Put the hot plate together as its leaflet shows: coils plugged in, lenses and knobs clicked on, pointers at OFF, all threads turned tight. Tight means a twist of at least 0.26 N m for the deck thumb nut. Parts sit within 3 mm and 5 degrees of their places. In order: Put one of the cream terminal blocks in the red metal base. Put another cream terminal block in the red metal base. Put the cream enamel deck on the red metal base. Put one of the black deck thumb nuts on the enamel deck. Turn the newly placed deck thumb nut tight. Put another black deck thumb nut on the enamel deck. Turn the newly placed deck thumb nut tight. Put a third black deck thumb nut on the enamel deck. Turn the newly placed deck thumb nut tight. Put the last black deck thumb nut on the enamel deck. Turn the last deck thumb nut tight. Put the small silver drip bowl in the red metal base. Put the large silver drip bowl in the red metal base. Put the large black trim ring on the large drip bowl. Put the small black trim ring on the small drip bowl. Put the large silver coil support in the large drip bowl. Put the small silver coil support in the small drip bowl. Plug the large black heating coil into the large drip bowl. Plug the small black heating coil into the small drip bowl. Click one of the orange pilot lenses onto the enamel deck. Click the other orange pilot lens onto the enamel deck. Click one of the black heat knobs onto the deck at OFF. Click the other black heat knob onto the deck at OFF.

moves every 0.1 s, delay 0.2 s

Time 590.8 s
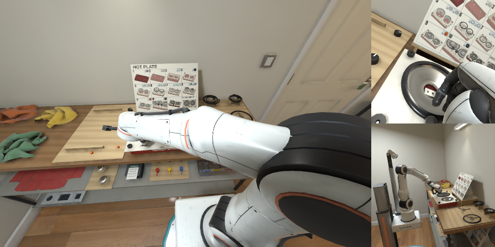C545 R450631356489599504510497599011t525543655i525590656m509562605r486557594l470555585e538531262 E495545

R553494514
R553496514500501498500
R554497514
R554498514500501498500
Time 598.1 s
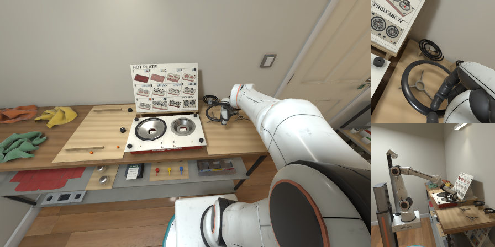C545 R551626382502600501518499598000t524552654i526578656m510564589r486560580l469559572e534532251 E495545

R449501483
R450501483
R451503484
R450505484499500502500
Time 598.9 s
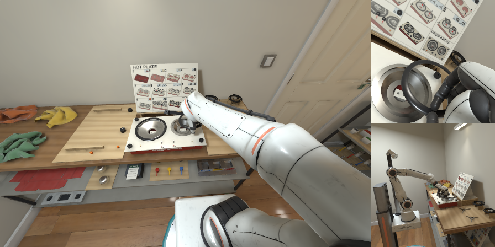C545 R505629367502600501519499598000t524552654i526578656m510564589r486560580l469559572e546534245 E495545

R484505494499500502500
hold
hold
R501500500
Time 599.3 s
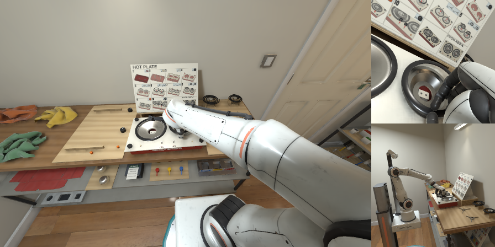C545 R495631364501600501520499598000t524552654i526578656m510564589r486560580l469559572e546533248 E495545

hold
hold
R502500500
hold
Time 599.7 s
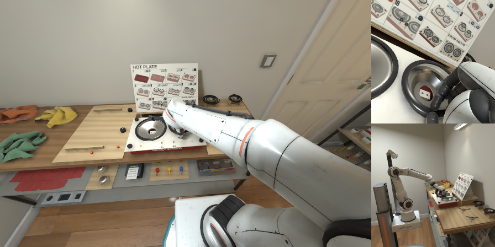C545 R495631364500600500520500598000t524552654i526578656m510564589r486560580l469559572e546533248 E495545

hold
hold
R502504500499504507500
R503508500498508513500
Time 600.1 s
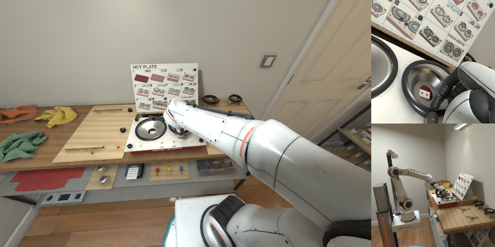C545 R495632364500600500520500598000t524552654i526578656m510564589r486560580l469559572e546533248 E495545

R504510500499507511500
R502510500501504506500
R501509499502502502500
R501506499503500500500t502506497i501495498
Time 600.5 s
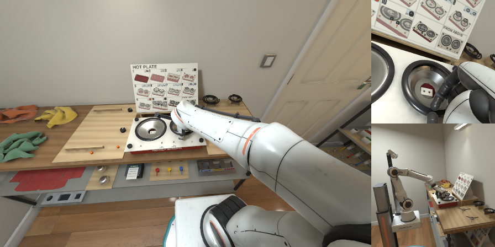C545 R495635364486599499528505596000t524552654i526578656m510564589r486560580l469559572e545533246 E495545

R500503499503500500500t500502499i500498499
Rt500499500i500501500
Rt500498500
Rt500498500i500502500
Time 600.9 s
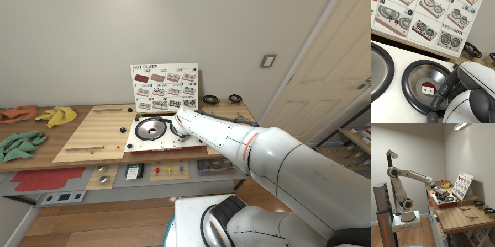C545 R495638364485599503529502596000t524552654i526579656m510564589r486560580l469559572e546533245 E495545

Rt500497500i500503500
Rt500495500i499507500m500499502r500499502l500499502
Rt500495500i498509500m500499508r500496504
Ri498509501m500497510r500498508l501498507
Ri499503501m499499510r500499506l501499505
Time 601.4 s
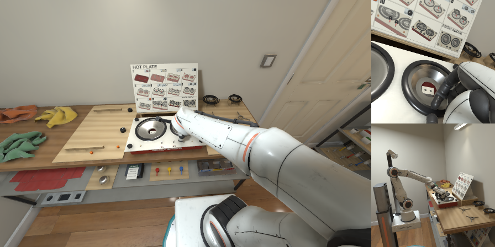C545 R495638364485599503529502596006t524547654i526584656m510563591r486559581l469558573e546533245 E495545

R501499500m499500507r500500504
Ri500498500m500500503r500500503l501498504
Rm500501503r500500503l501498504
Rr500500503l501499504
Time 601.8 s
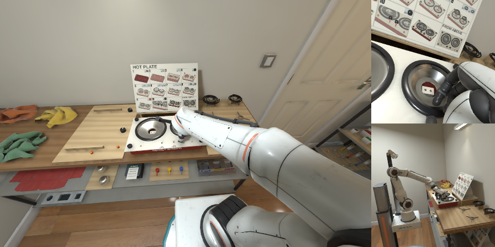C545 R495638364485599503529502596010t524544654i525590657m509561602r486557588l469557579e546533245 E495545

Rr500500503
R501498500m500500501l500500502
R501487500r500500502
R503476502t501497500i500503500
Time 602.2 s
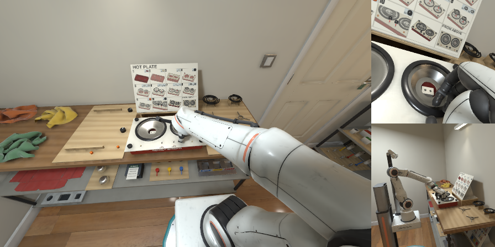C545 R495638364485599503529502596010t524544654i525589657m509562605r486557592l470555584e546533245 E495545

R516474513500501499500t500491500i499508500
R530481525499503497500t499490500i499510500
R539489532499504497500
R542495534499504497500
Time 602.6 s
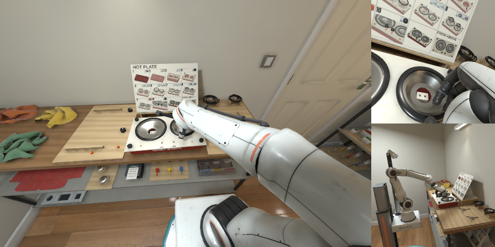C545 R500629368486599503530501595019t524538654i524595657m509562605r486557594l470555585e544534244 E495545

R545498536499504496500t500499500
R544499536500504496500
R545500536501504496500
R545501535501504495500
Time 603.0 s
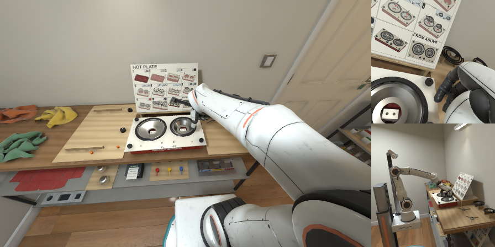C545 R519626383491600501535503594026t523533654i524600657m509562605r486557594l470555585e538531254 E495545

R543506534500504495500
R542512533500504496500
R539523531501504496500
R533531526501504496500
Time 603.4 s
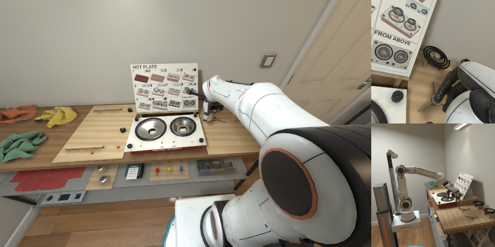C545 R538628398496600500540502592026t523533654i524600657m509562605r486557594l470555585e536531270 E495545

R525532519501503497500
R518527513501502497500
R509515506
R503505502
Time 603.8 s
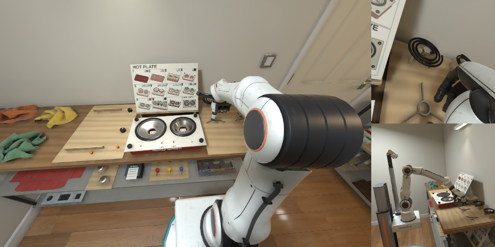C545 R551641408499600499544502590026t523533654i524600657m509562605r486557594l470555585e537533284 E495545

hold
hold
hold
hold
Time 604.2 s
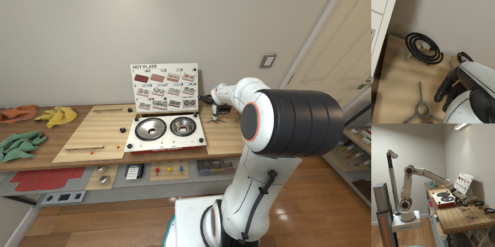C545 R552643410500600499545500589026t523533654i524600657m509562605r486557594l470555585e537534285 E495545

R499499499
R499499498
hold
hold
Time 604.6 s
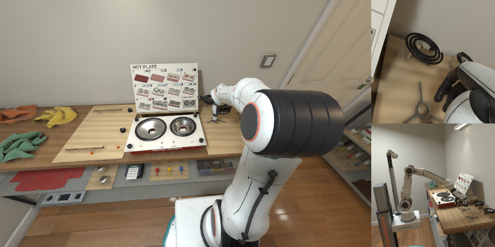C545 R552643410500600500545500589026t523533654i524600657m509562605r486557594l470555585e537534285 E495545

hold
R501507506
R502514511501499500500
R501518510
